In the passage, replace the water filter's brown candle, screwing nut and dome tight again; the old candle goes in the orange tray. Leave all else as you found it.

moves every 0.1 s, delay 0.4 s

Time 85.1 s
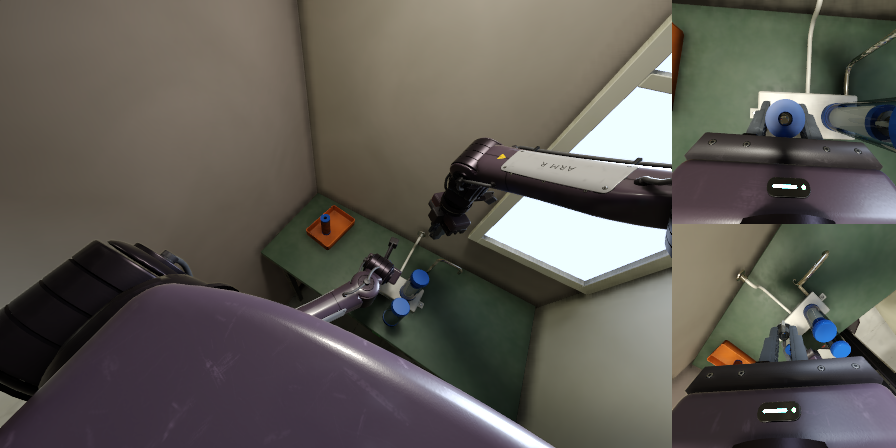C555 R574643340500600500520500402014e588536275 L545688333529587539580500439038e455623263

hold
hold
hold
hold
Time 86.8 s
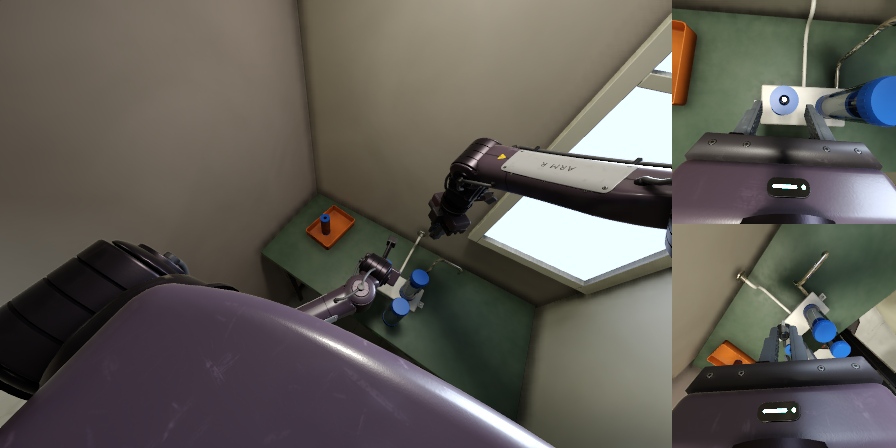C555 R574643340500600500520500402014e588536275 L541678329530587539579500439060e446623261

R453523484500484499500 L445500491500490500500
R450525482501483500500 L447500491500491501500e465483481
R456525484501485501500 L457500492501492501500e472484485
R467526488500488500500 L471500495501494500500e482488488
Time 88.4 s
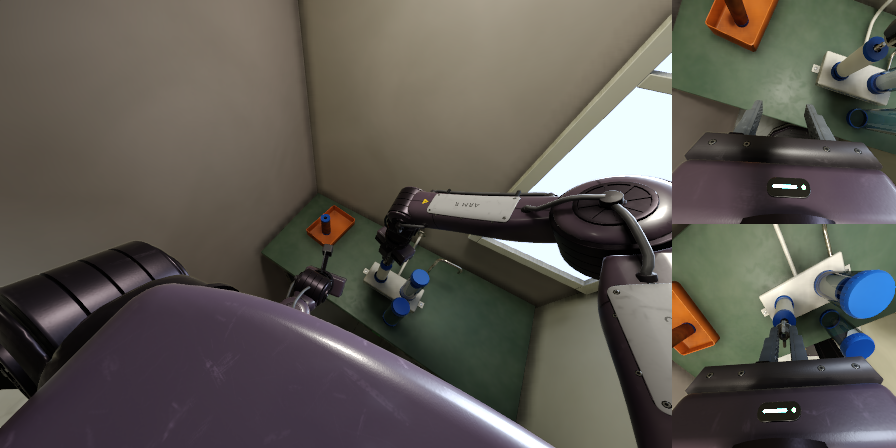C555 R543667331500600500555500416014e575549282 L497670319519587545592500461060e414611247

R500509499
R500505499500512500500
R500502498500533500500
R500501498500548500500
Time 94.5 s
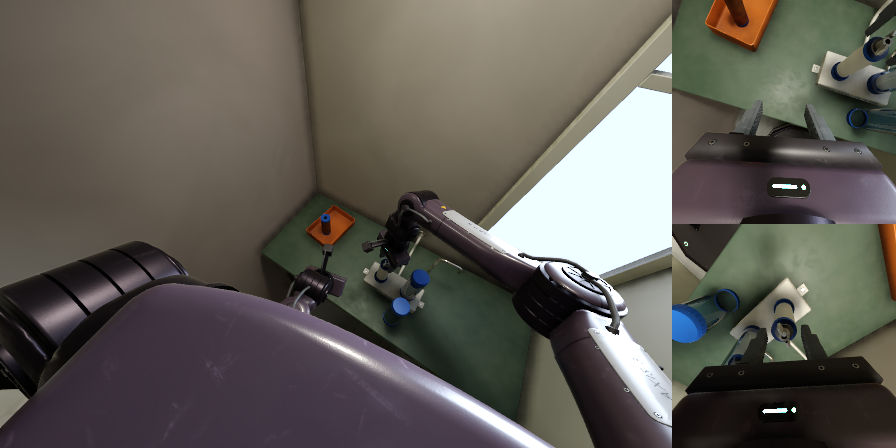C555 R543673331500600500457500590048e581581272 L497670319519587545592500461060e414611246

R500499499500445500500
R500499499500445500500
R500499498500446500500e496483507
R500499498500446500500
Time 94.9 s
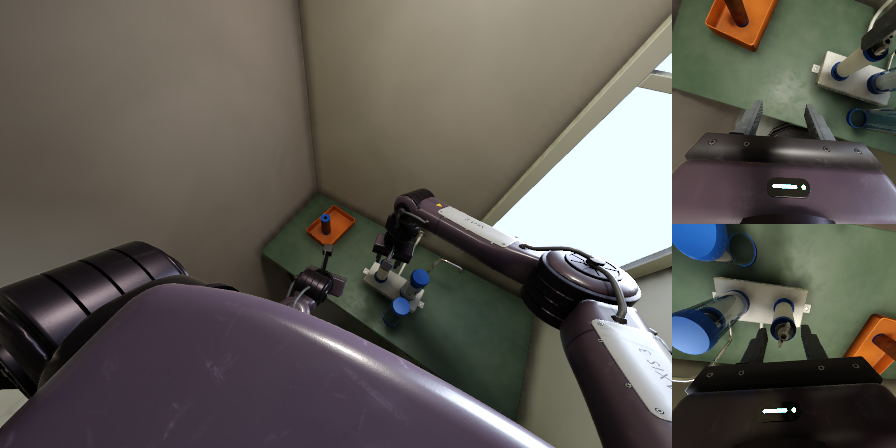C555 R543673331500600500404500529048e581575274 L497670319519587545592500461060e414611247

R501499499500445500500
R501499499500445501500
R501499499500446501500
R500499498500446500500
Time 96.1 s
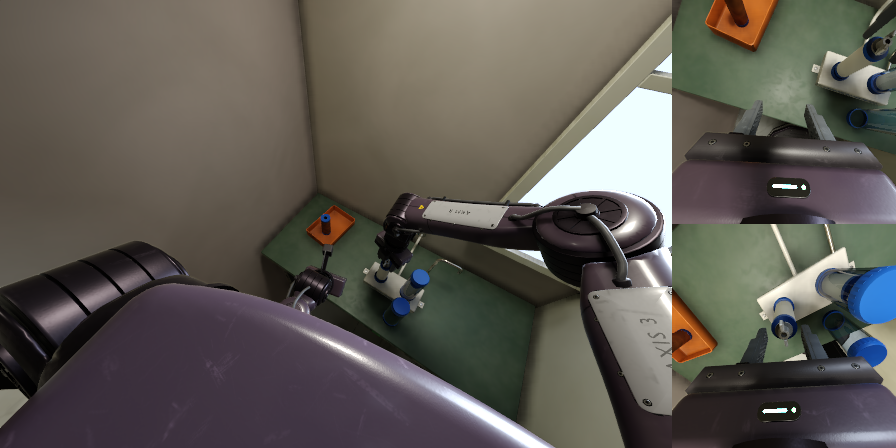C555 R543673331500600500552500415048e574554282 L497670319519587545592500461060e414611246

R500499499500501500460
R500499499501500500460
R500499498
R501499498500500500465
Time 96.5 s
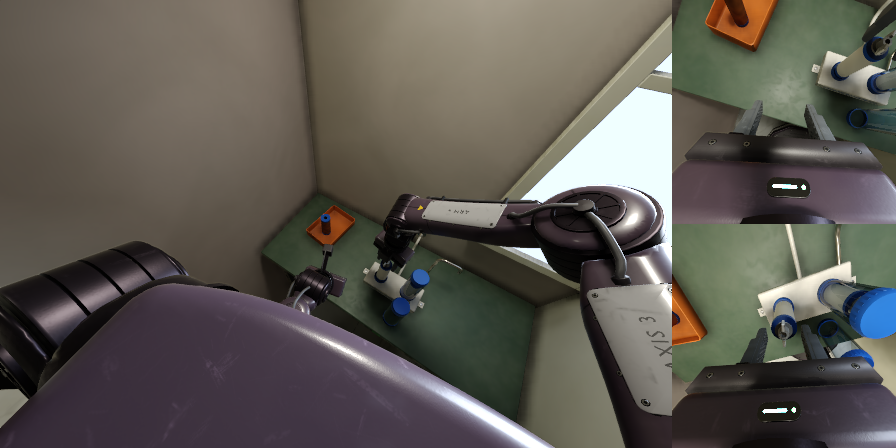C555 R543673331500600500566500425048e573553283 L497670319519587545592500461060e414611247

hold
hold
hold
R501499499500513500500
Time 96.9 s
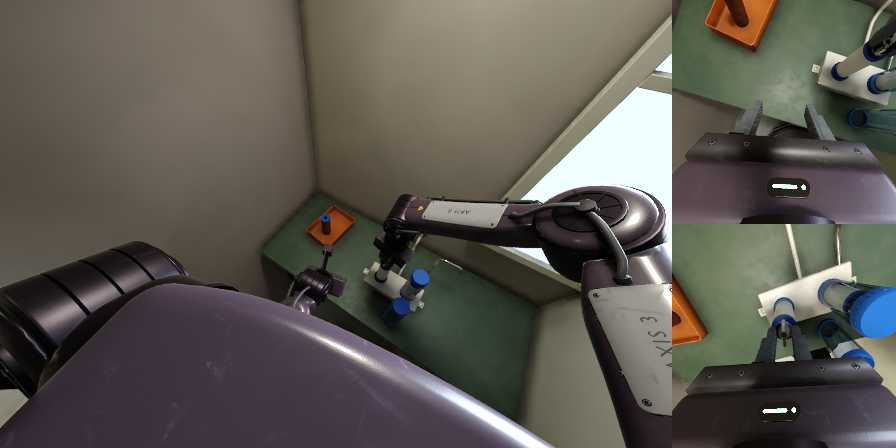C555 R543673331500600500566500425015e573553283 L498670319519587545592500461060e414611246

R501499499500535500500
R501499499500550500500
R501499499500554500500
R501499498500554500500
R501499498500555500500
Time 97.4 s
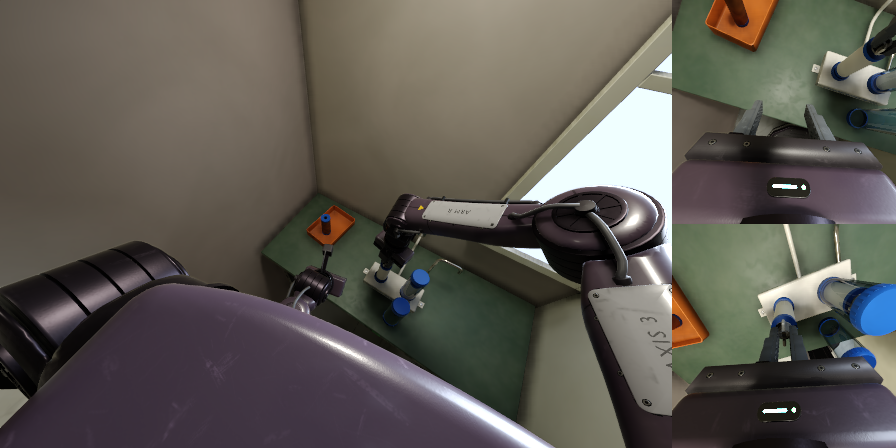C555 R543673331500600500564500423014e573553283 L498670319519587545592500461060e414611247

R501499498500555500500
R501499497500555500500
R501499497500554500500
R501499497500554500500
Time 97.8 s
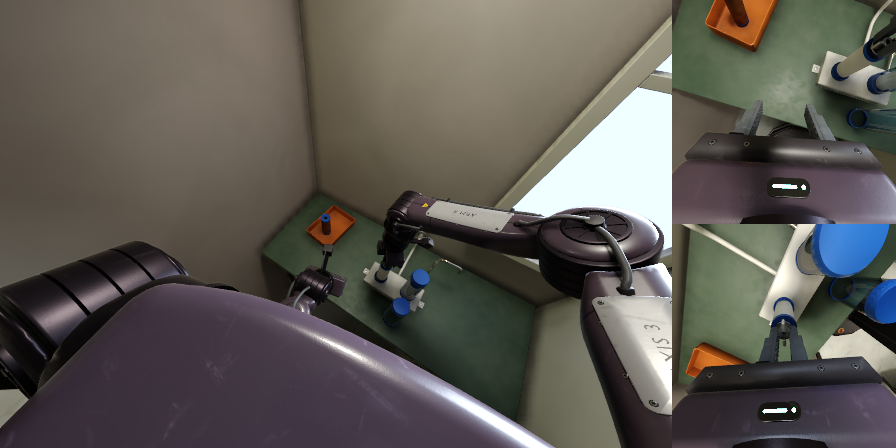C555 R543673331500600500486500401014e577560280 L498670319519587545592500461060e414611246

R500499496500555500500
R500499496500555500500
R500499496500554500500
R499499496500554500500
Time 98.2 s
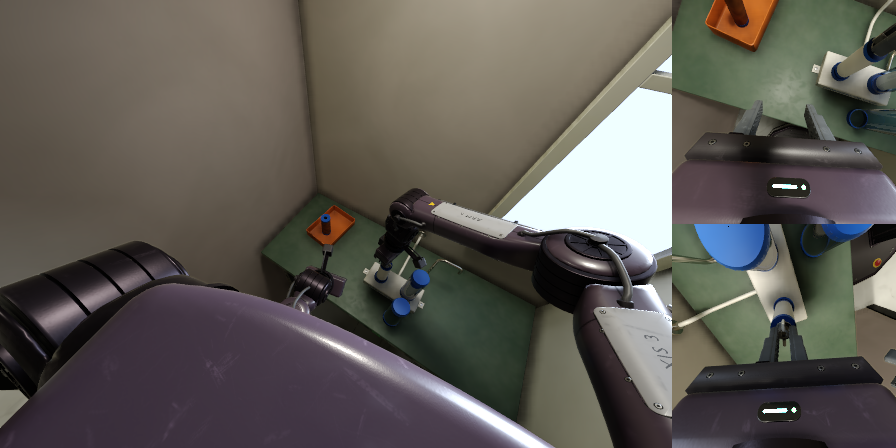C555 R543673331500600500417500445014e580567277 L498670319519587545592500461060e414611246

R499499496500555500500 L500499498
R499499496500555500500
R499499496500554500500
R498499497500554500500
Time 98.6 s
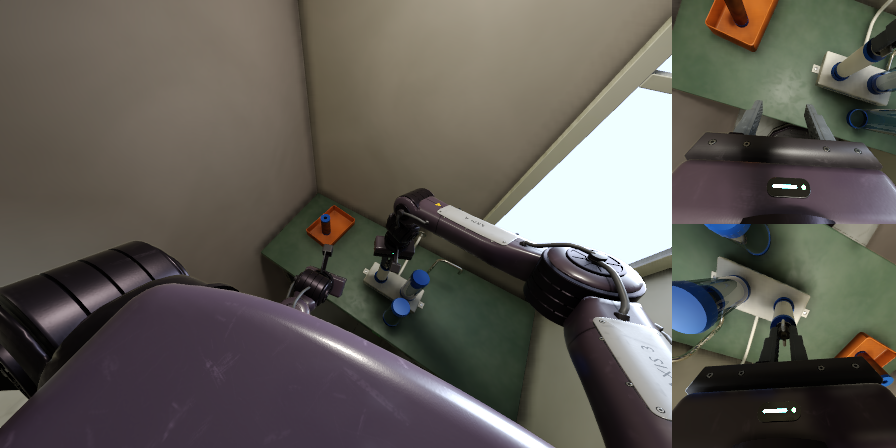C555 R543673331500600500401500515014e581574274 L497670319519587545592500461060e413611246

R498499497500555500500
R498499497500555500500
R498499498500554500500
R498499498500554500500
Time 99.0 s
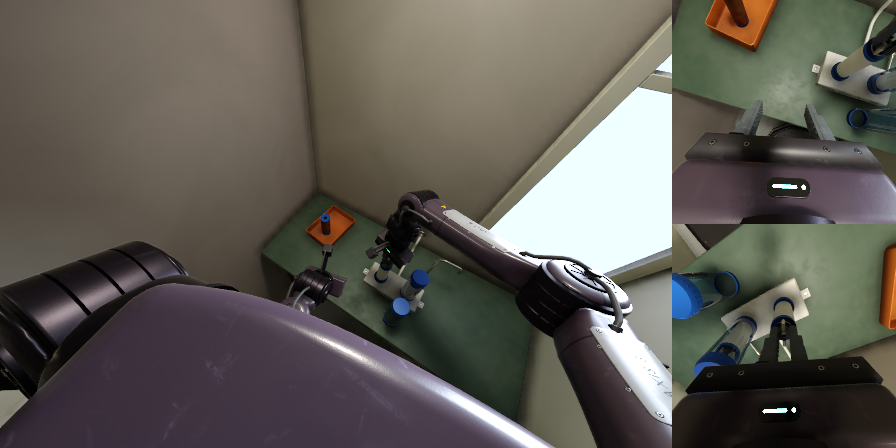C555 R543673331500600500454500589014e581580272 L497670319519587545592500461060e413611246

R498499498500554500500
R498499498500555500500
R498499499500555500500
R499499499500554500500e495506498
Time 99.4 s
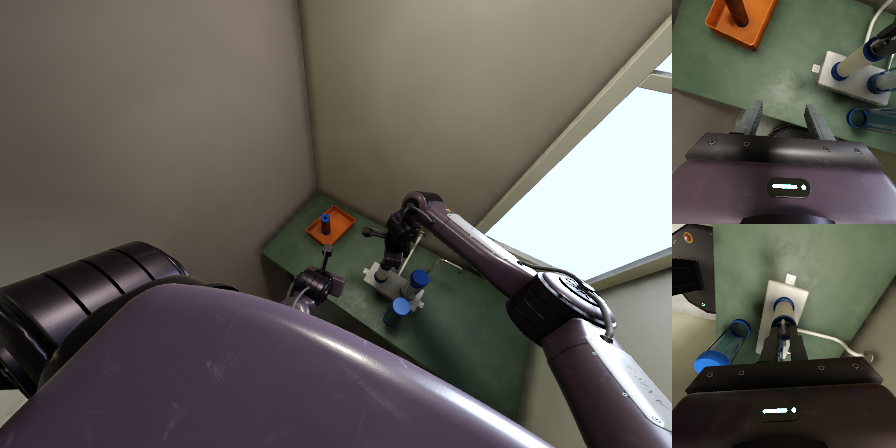C555 R543673331500600500535500594014e580586269 L497670319519587545592500461060e413611246

R499499499500554500500
R499499499500555500500
R500499499500555500500
R500499499500555500500
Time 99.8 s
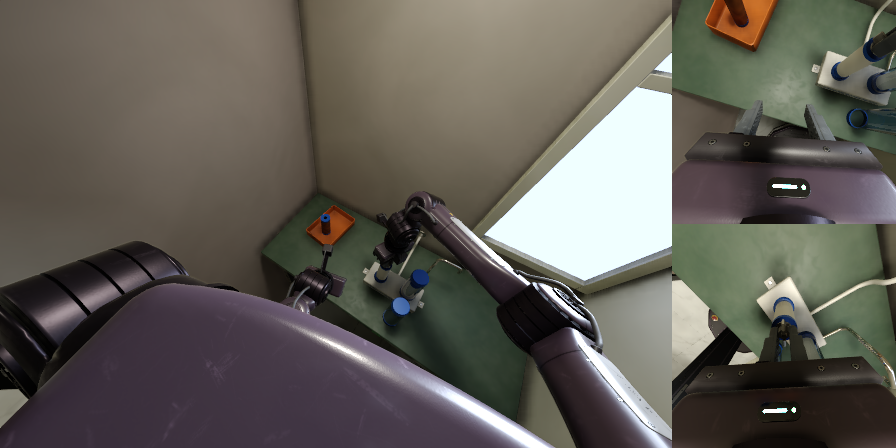C555 R543673331500600500593500536014e578590267 L497670319519587545592500461060e413611246

R500499499500542500534
R501499499500520500500
hold
hold
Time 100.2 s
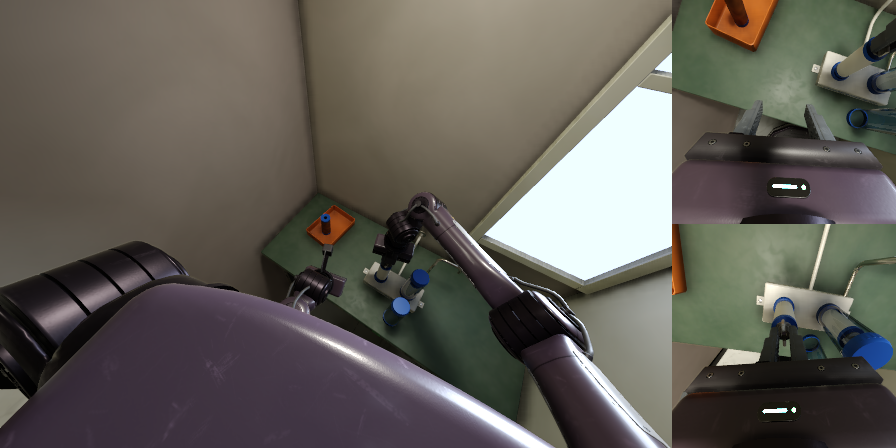C555 R543673331500600500590500456014e576594265 L497670319519587545592500461060e414611247

hold
hold
hold
hold
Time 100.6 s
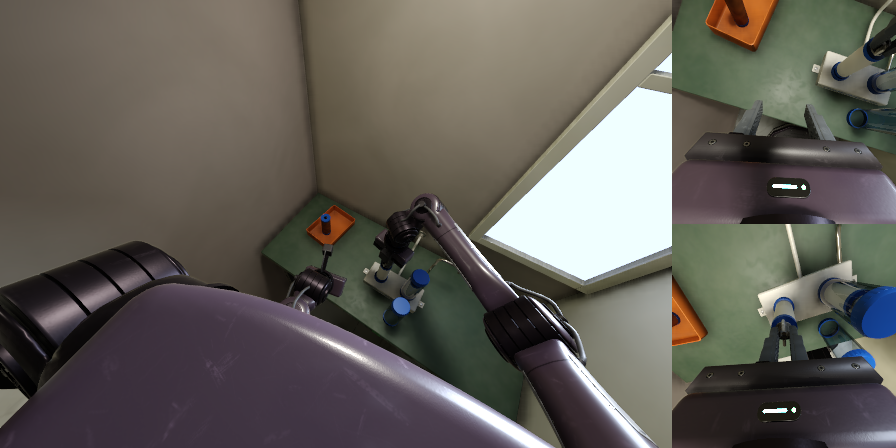C555 R543673331500600500566500425014e575596264 L497670319519587545592500461060e414611247

hold
hold
R500500498500477500500
R500500499500454500500
R501499499501446500500
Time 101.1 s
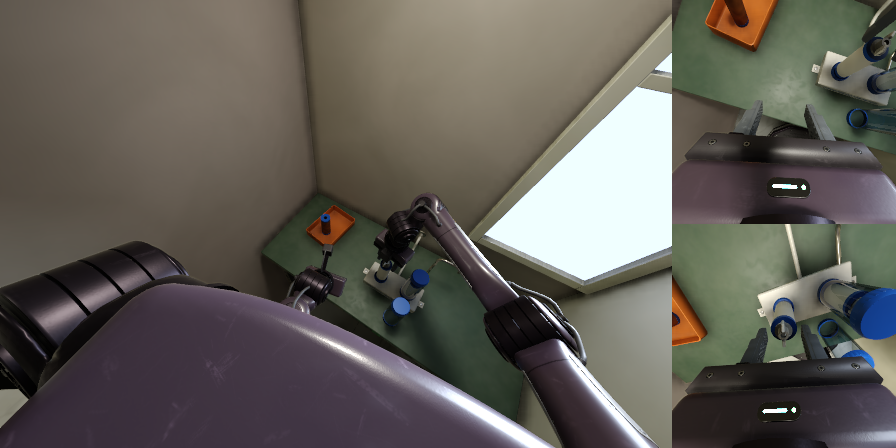C555 R543673331500600500566500425048e574596265 L497670319519587545592500461060e414611247

R501499498501445500500
R500499498500445500500
R500499499500446500500
R500498499500446500500
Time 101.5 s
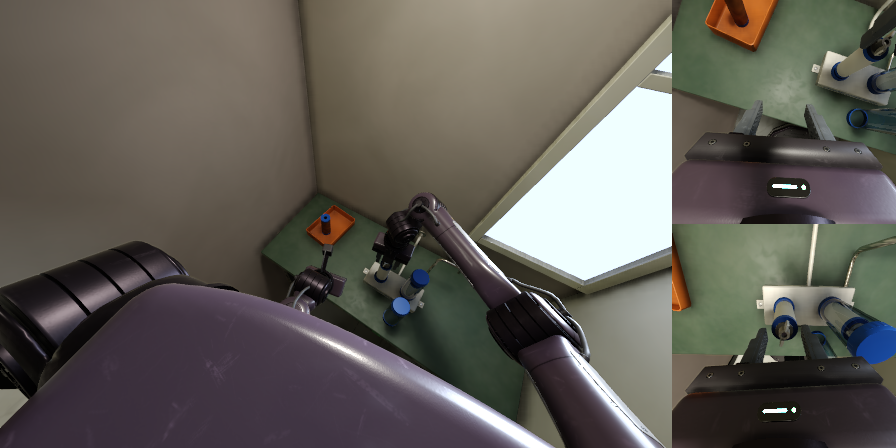C555 R543673331500600500592500461048e575594265 L497670319519587545592500461060e414611247

R500499498500445500500
R500499499500445500500e503486508
R501499499500446500500
R501499499500446500500
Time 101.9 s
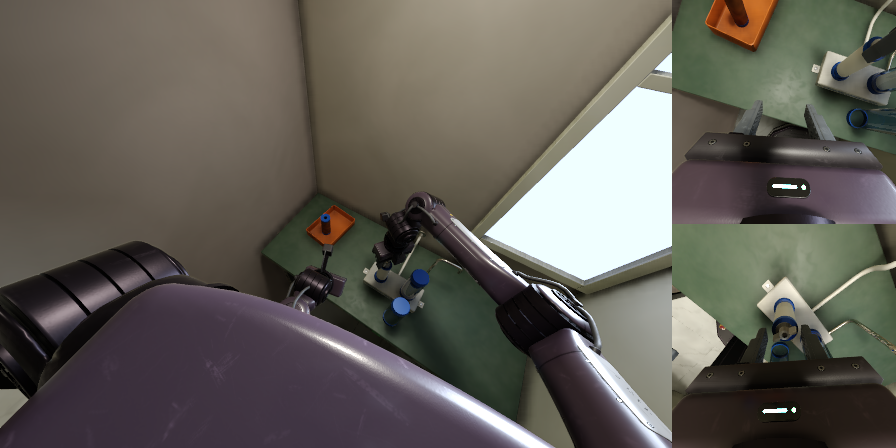C555 R543673331500600500591500542048e578590267 L497670319519587545592500461060e414611247

R500499498500445500500
R500499498500445500500
R500499499500445500500
R500499499500446500500
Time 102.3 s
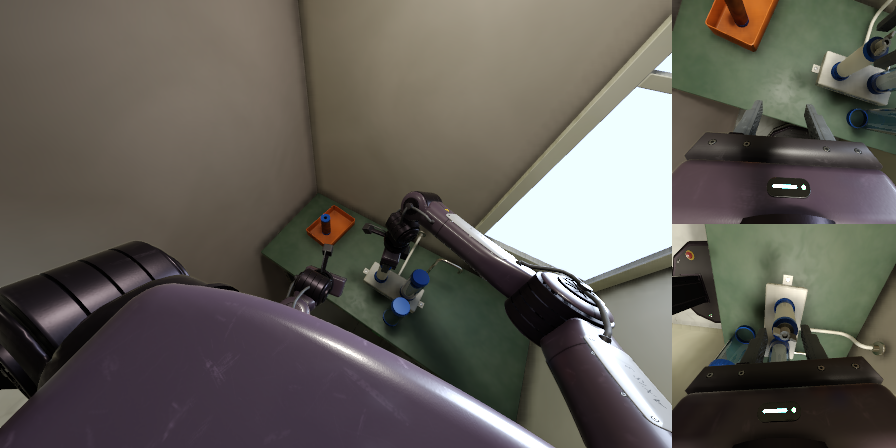C555 R543673331500600500529500596048e580585270 L497670319519587545592500461060e414611247

R500499499500446500500
R500499499500445500500
R500499498500445501500
R500499498500445501500
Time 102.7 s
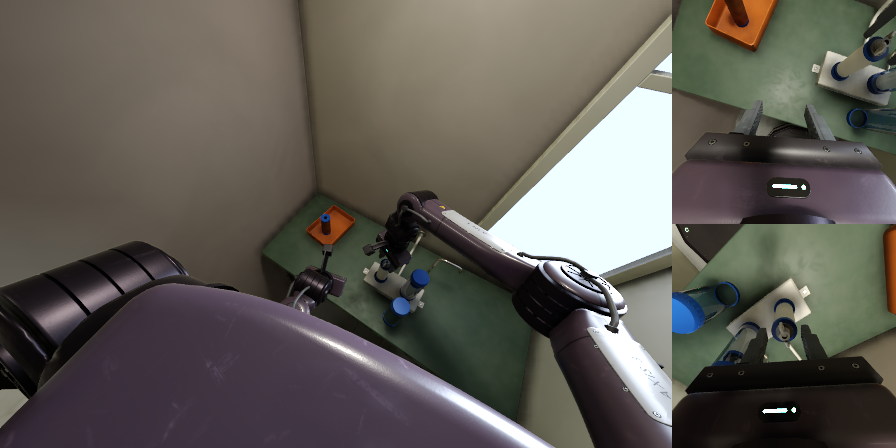C555 R543673331500600500448500585048e581580272 L497670319519587545592500461060e414611247

R501499499501446500500e498483507
R501499499501446500500
R500499498500445500500
R500499498500445500500
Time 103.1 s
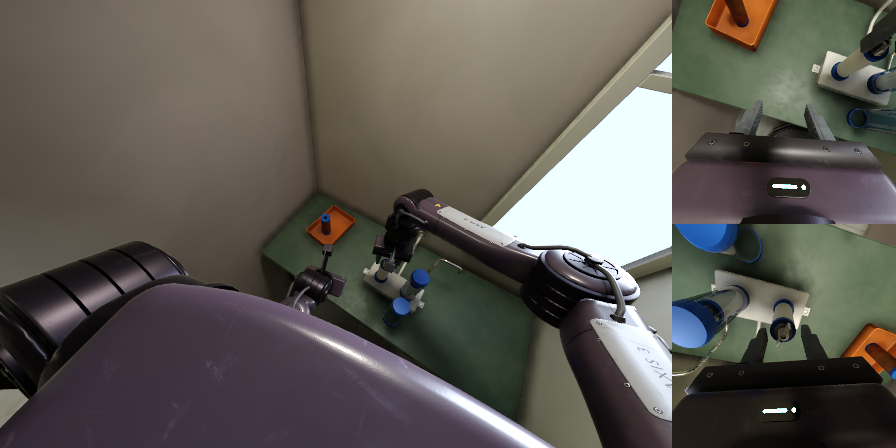C555 R543673331500600500402500518048e581575275 L497670319519587545592500461060e414611246

R500499499500446500500
R500499499500446500500
R500499499500445500500
R500499498500445500500
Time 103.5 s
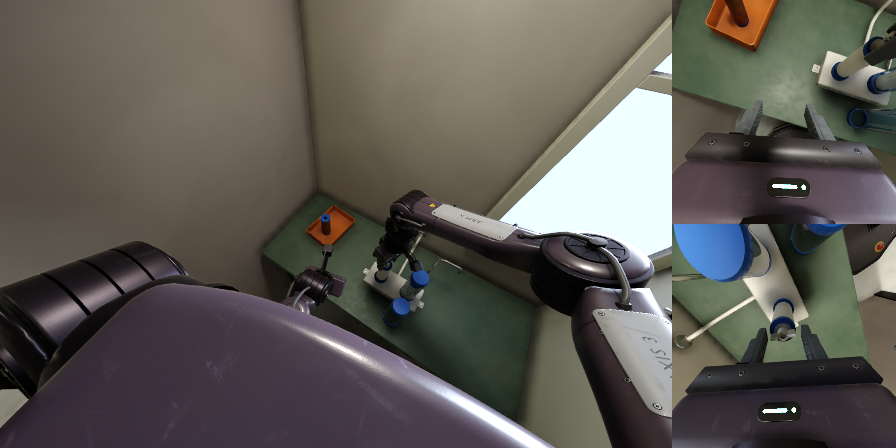C555 R543673331500600500421500439048e580568278 L497670319519587545592500461060e414611246

R501499498500446500500
R501499499500446500500
R500499499500449500500
R500499499500469500500
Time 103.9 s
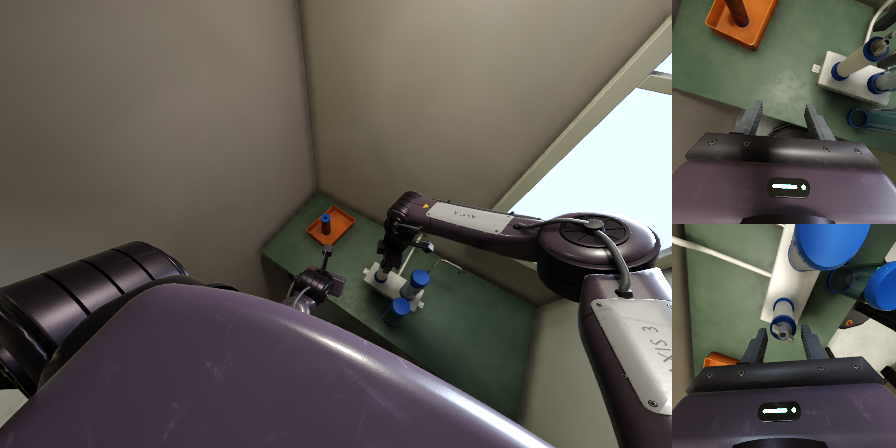C555 R543673331500600500492500400048e577561280 L497670319519587545592500461060e414611246

R500499498500490500500
R501500498
R501500499500500500460
R501499498500500500460
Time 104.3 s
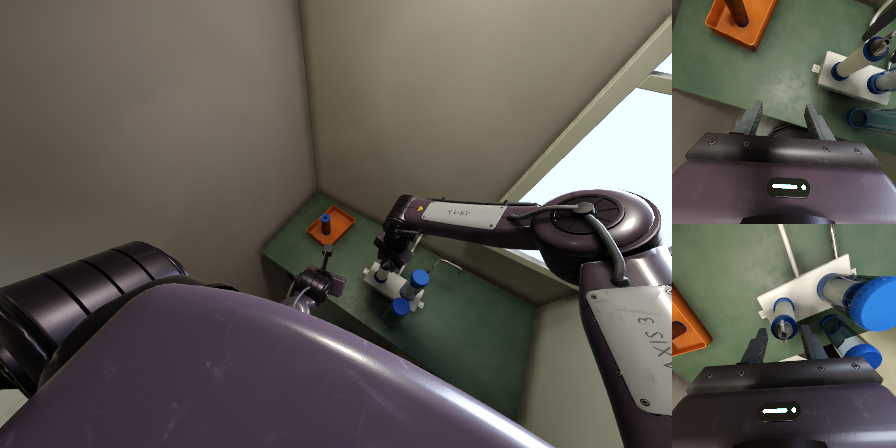C555 R543673331500600500563500423048e573554283 L497670319519587545592500461060e414611246

R500499498500500500460
hold
R500499499500501500460
hold
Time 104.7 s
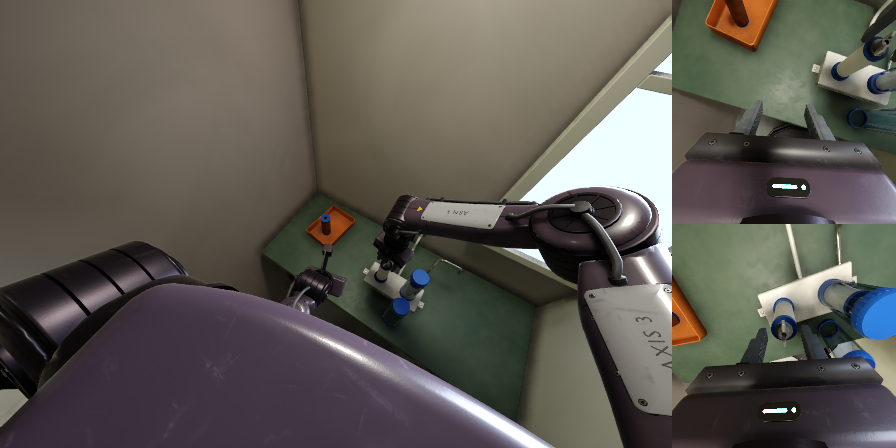C555 R543674331500600500567500425048e572553283 L497670319519587545592500461060e414611246

hold
hold
R501499498500503500500
R500499498500521500500
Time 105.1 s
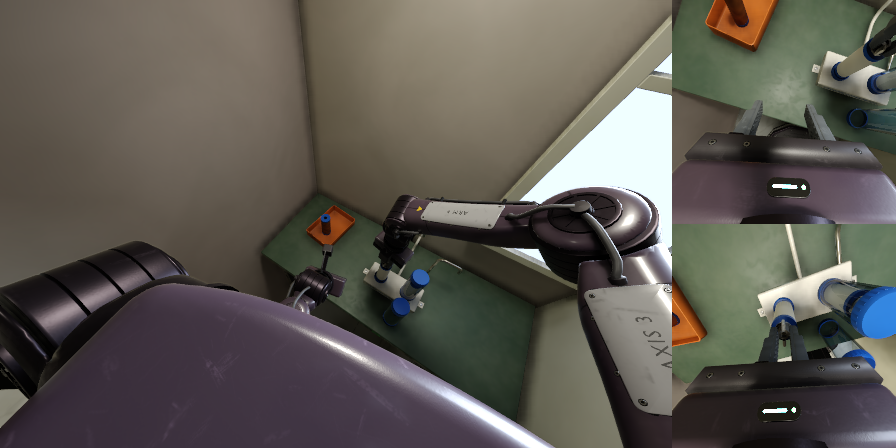C555 R543673331501600500566499425015e572553283 L497670319519587545592500461060e414611246

R500499498500541500500
R501499498501550500500
R501499498501552500500
R501499498501551500500
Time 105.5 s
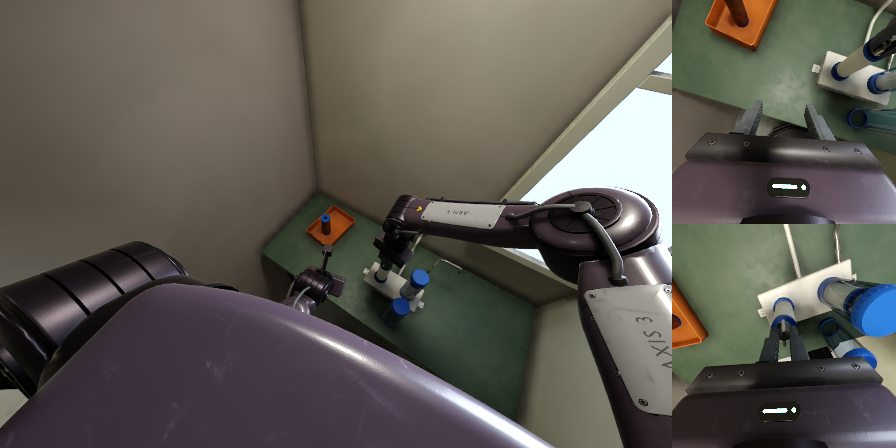C555 R543673331501600500561500421014e572553283 L497670319519587545592500461060e414611246

R501499498501551500500
R501499497501551500500
R501499497501552500500
R501499497500552500500
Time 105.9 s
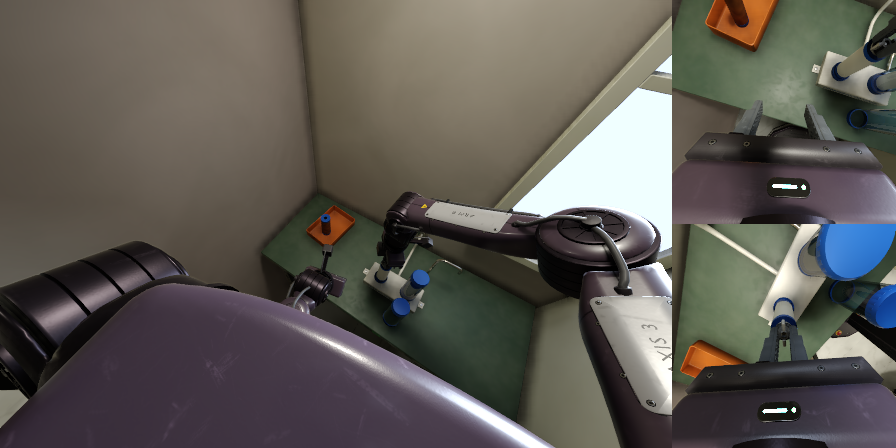C555 R543673330500600500490500400014e576559280 L497670319519587545592500461060e414611246

R500499496500551500500
R500499496500551500500
R500499496500551500500
R500499496500551500500
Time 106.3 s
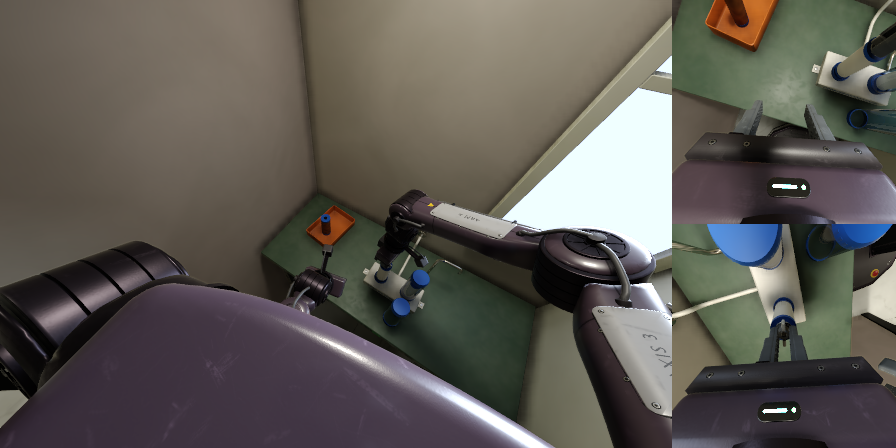C555 R543674331500600500423500437014e579566278 L497670319519587545592500461060e414611246

R499499496500551499500
R499499496500551499500
R499499496500551500500
R499499496500551500500
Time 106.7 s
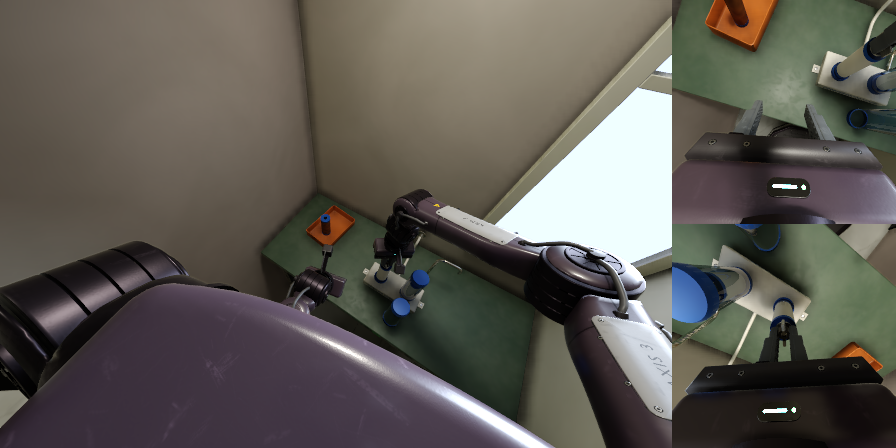C555 R543674331500600500400500510014e581573275 L497670319519587545592500461060e413611246

R498499496500551500500
R498499496500551500500
R498499497500551500500
R498499497500551500500
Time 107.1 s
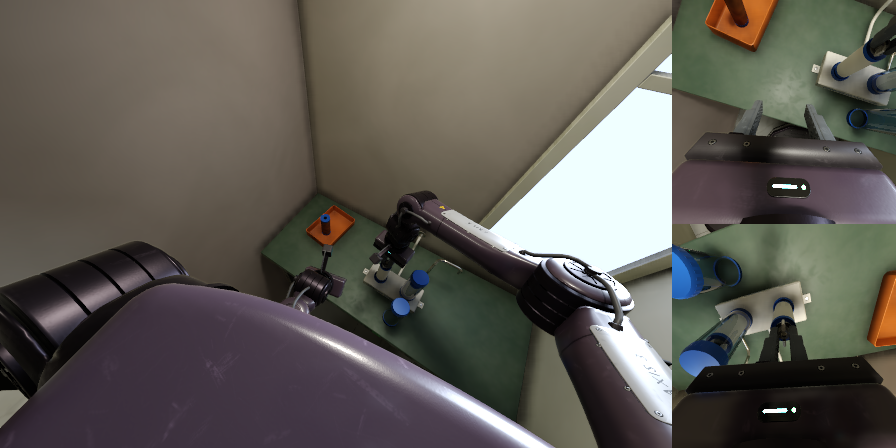C555 R543674331500600500437500577014e581578272 L497670319519587545592500461060e413611246

R498499497500551500500
R498499498500551500500
R498499498500552500500
R498499498500552501500
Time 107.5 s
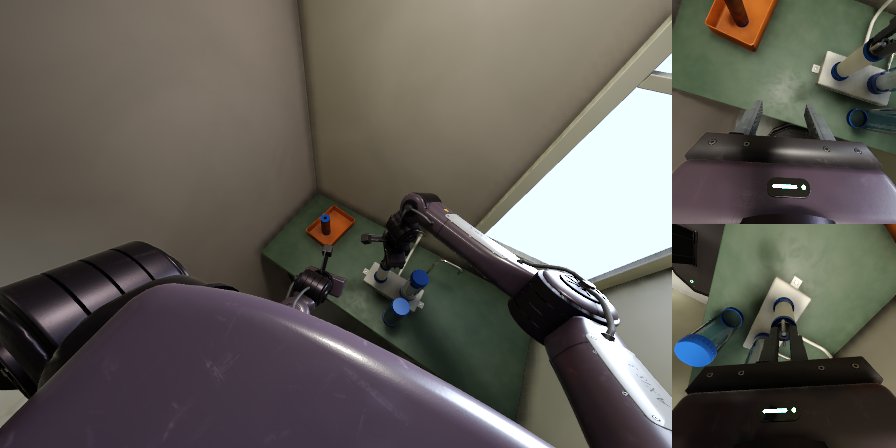C555 R543674331500600500510500599014e580584270 L497670319519587545592500461060e413611246

R498499498500549501500
R499499498500539500500e497504499
R499499499500528500500
R499499499500523500500
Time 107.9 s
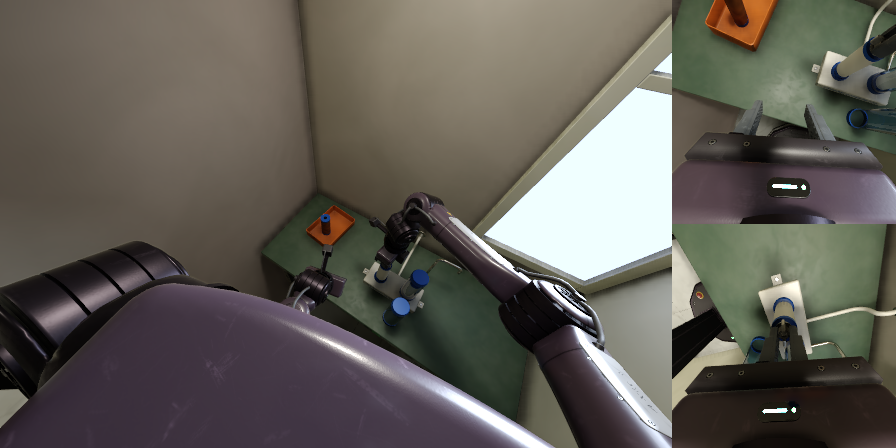C555 R543674331500600500578500563014e579589268 L497670319519587545592500461060e413611246

R499499499500523500500
R499499499500524500500
R499499499501524500500
R500499498501516500500
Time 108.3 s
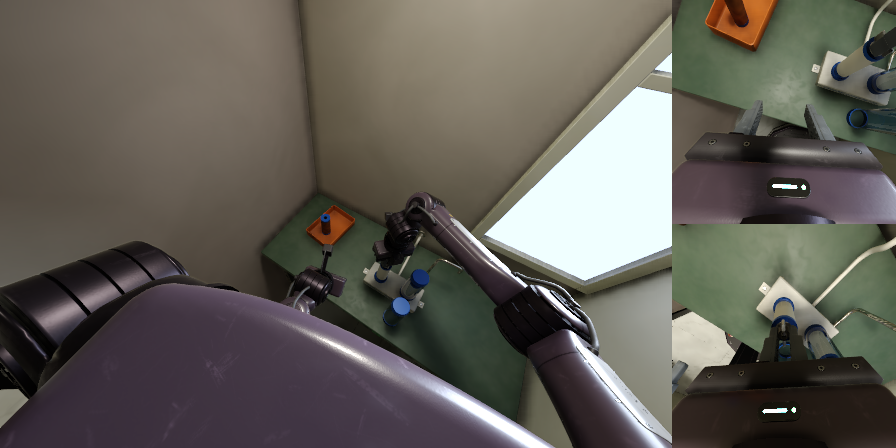C555 R543673331500600500599500514014e577591267 L497670319519587545592500461060e413611246

R500499498500507501500
hold
hold
R500499498500513500500
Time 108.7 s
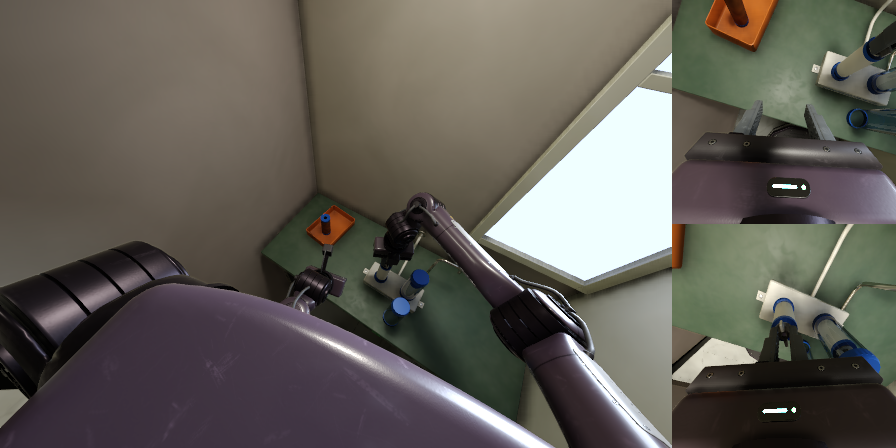C555 R543673331501600500599499483014e576593266 L497670319519587545592500461060e413611246

R500499498500525500500
R500499499500530500500
R500499499500528500500
R500499499501519500500
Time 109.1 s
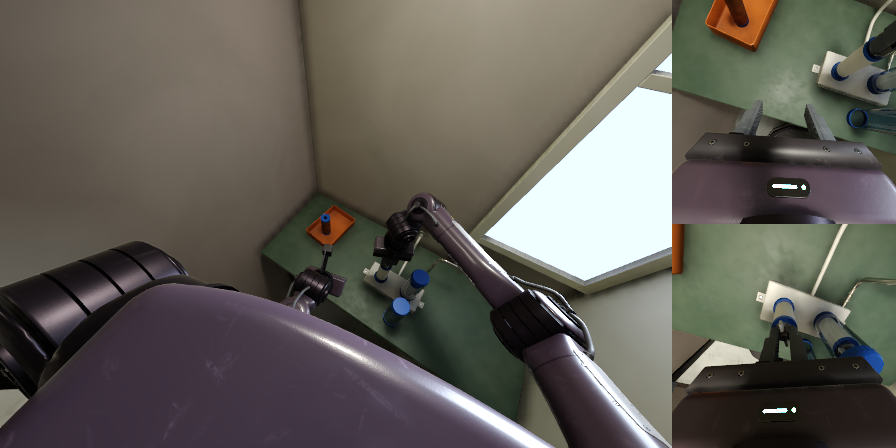C555 R543674331500600500598500479014e576593266 L497670319519587545592500461060e413611246

hold
hold
hold
R500499499500504500540
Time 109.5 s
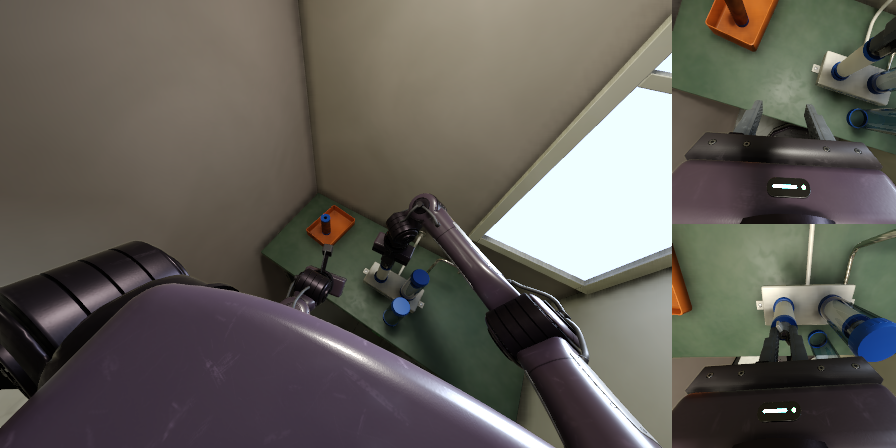C555 R543673331500600500586500449014e575595265 L497670319519587545592500461060e414611246

R500499499500504500540
R500499499500504500540
R501499498500503500540
R501500498500502500539
hold
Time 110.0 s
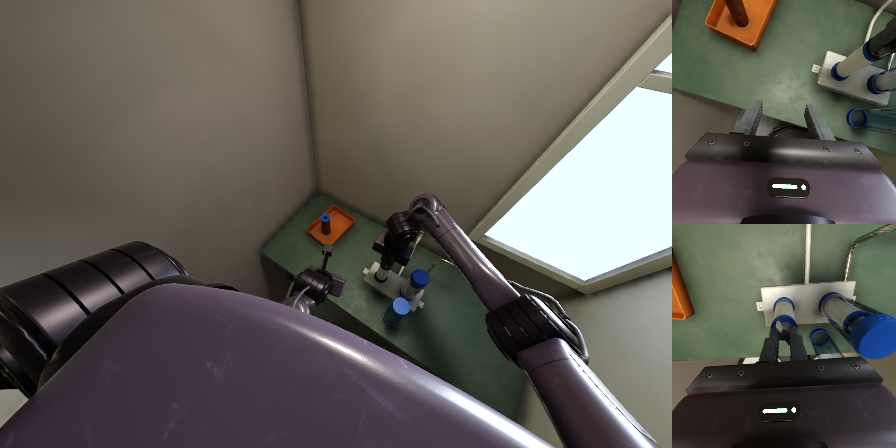C555 R543673331500600500583500445014e575595265 L497670319519587545592500461060e413611246

R500499499
hold
R500494499
R499486499501498500500e508486508
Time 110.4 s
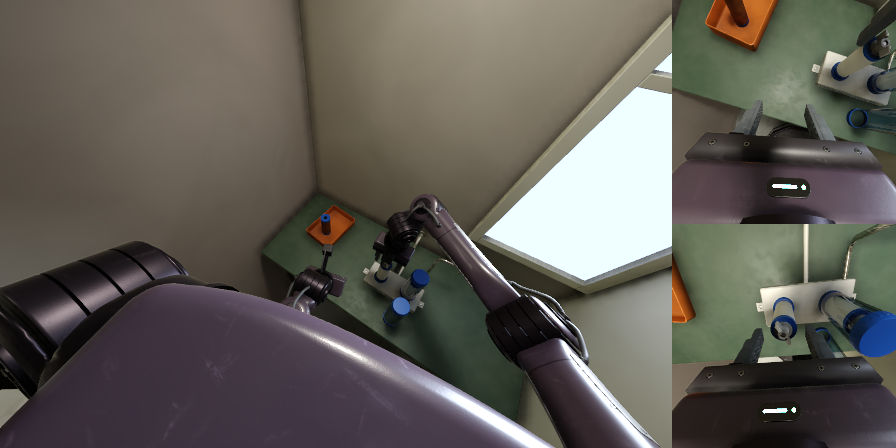C555 R543674331500600500581500442067e575595265 L497670319519587545592500461060e414611247

R500480499501492500500e516473514
R502479498500483500500e516470514
R502482494499474500500e515472511
R502488488500467500500e518471508
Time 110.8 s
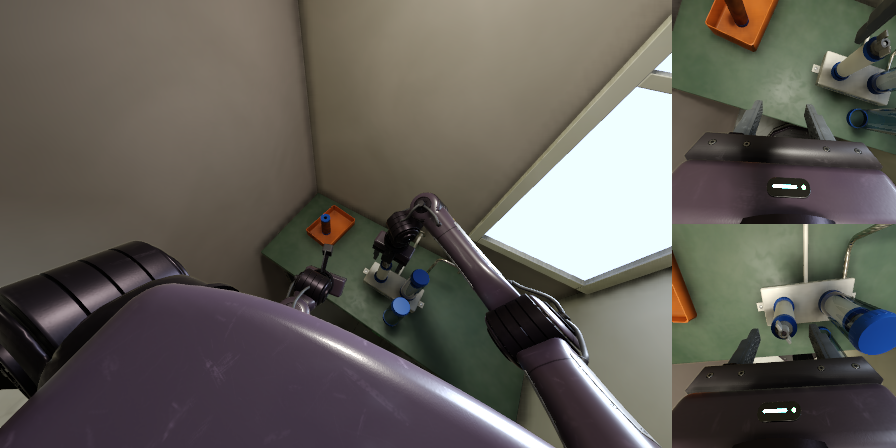C555 R543672331500600500581500442070e575595265 L497670319519587545592500461060e414611247

R503494482500460500500e520467506
R504498476500454500500e520462505
R505500473500452500500e519468501
R506501472499451500500
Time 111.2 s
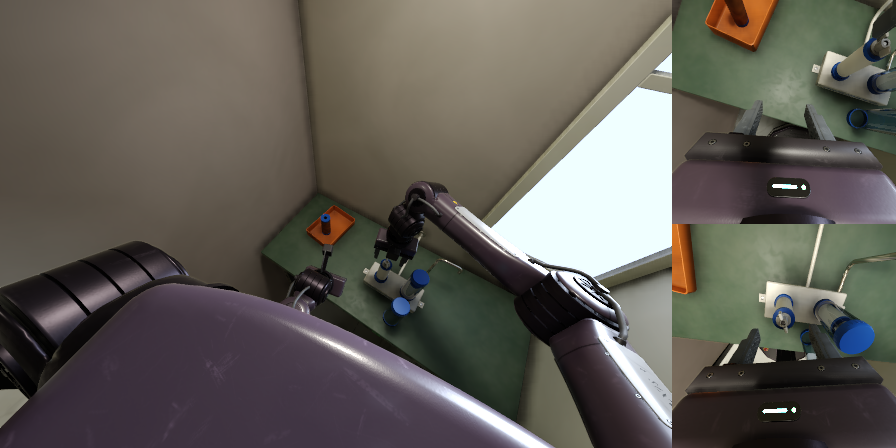C555 R543664329500600500595500469070e582583269 L497670319519587545592500461060e414611246

R505501472499451500500
R504500473500451500500
R504500474500450500500
R504501474500450500500
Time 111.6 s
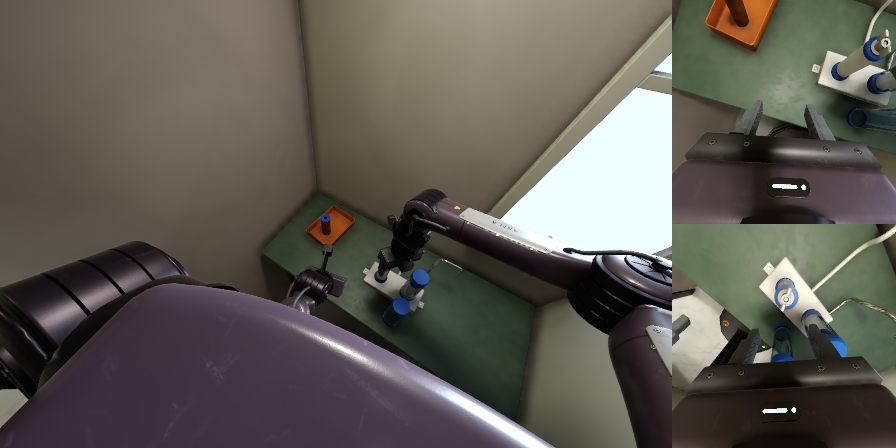C555 R545664319500600500592500538070e592569271 L497670319519587545592500461060e414611246

R505501474500451500500
R504500474500452500500
R503500477500458500500
R503500482500468500500
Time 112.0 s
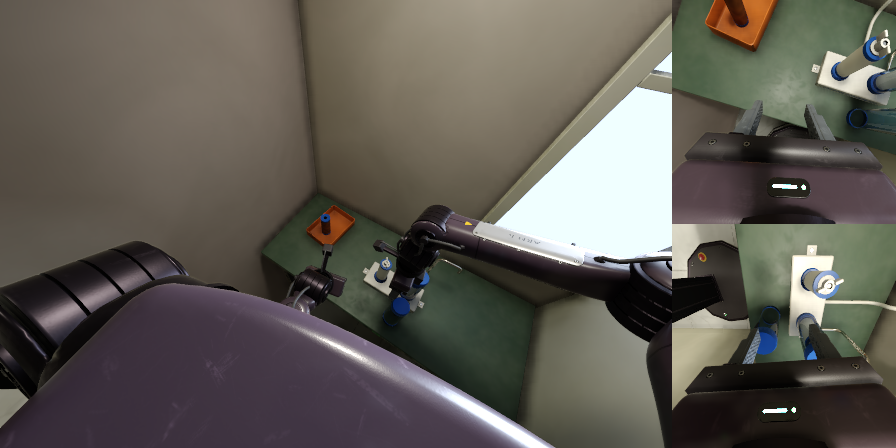C555 R546664308500600500540500592070e598564267 L497670319519587545592500461060e414611247

R502500489500478500500
R501500493500488500500
R500500497500495500500
hold
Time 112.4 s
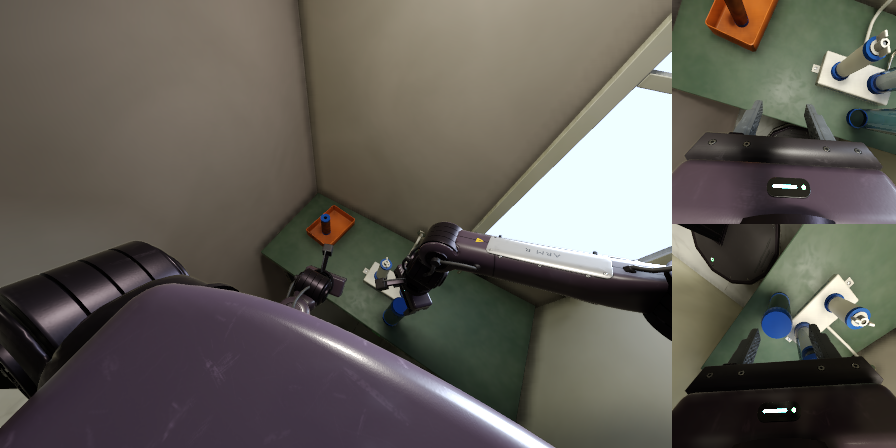C555 R548664298500600500474500597070e603560265 L497670319519587545592500461060e414611247

hold
R500507499500498500500
R500516499500495500500
R500526498500492500500
